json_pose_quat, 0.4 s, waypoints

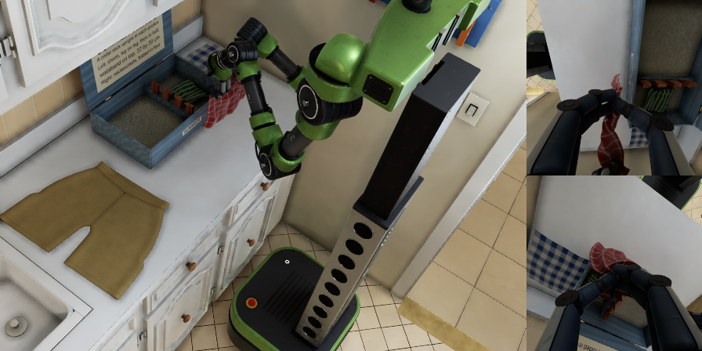R 546 -134 262, 3 -5 -100, -62 78 -6, 0, tips 0 -4 141, 12 7 145, -12 6 145. L 545 26 261, 7 0 -100, 100 -4 7, 0, tips 0 4 141, 12 -5 144, -12 -8 145. Base. Camera -259 1169 1539, 28 -58 -77, -79 -59 15
{"right": {"position": [0.546, -0.134, 0.262], "rotation": [0.006, -0.328, 0.944, -0.027], "gripper": 0.000, "thumb": [0.000, -0.004, 0.141], "index": [0.012, 0.007, 0.145], "middle": [-0.012, 0.006, 0.145]}, "left": {"position": [0.545, 0.026, 0.261], "rotation": [0.025, 0.720, 0.693, 0.025], "gripper": 0.000, "thumb": [0.000, 0.004, 0.141], "index": [0.012, -0.005, 0.144], "middle": [-0.012, -0.008, 0.145]}, "base": [0.000, 0.000, 0.000]}

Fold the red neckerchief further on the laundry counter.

{"right": {"position": [0.546, -0.143, 0.262], "gripper": 0.001, "thumb": [0.000, 0.010, 0.134], "index": [0.012, -0.007, 0.138], "middle": [-0.012, -0.008, 0.138]}, "left": {"thumb": [0.000, -0.008, 0.135], "index": [0.012, 0.006, 0.139], "middle": [-0.012, 0.005, 0.138]}}
